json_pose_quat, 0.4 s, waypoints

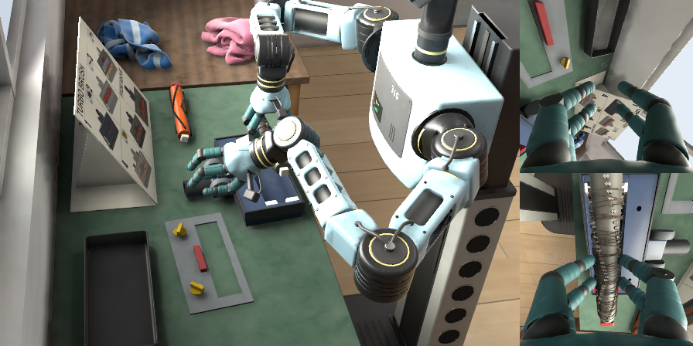R 340 -125 937, 0 0 -100, 99 11 0, 30, tips 19 -22 130, 19 24 131, -19 24 130, -19 -23 130. L 515 71 994, 77 -29 -57, 64 24 73, 30, tips 19 23 131, 19 -23 131, -19 -23 131, -19 23 131. Base. Camera 635 1158 1905, -16 -76 -63, -98 18 4
{"right": {"position": [0.340, -0.125, 0.937], "rotation": [0.000, -0.668, -0.744, 0.001], "gripper": 0.030, "thumb": [0.019, -0.022, 0.130], "index": [0.019, 0.024, 0.131], "middle": [-0.019, 0.024, 0.130], "ring": [-0.019, -0.023, 0.130]}, "left": {"position": [0.515, 0.071, 0.994], "rotation": [0.429, 0.594, 0.659, 0.171], "gripper": 0.030, "thumb": [0.019, 0.023, 0.131], "index": [0.019, -0.023, 0.131], "middle": [-0.019, -0.023, 0.131], "ring": [-0.019, 0.023, 0.131]}, "base": [0.000, 0.000, 0.000]}

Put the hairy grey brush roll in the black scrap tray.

{"right": {"position": [0.340, -0.125, 0.940], "rotation": [0.001, -0.668, -0.744, 0.002], "gripper": 0.015, "thumb": [0.019, 0.004, 0.118], "index": [0.019, -0.018, 0.107], "middle": [-0.019, -0.018, 0.107], "ring": [-0.019, 0.017, 0.108]}}
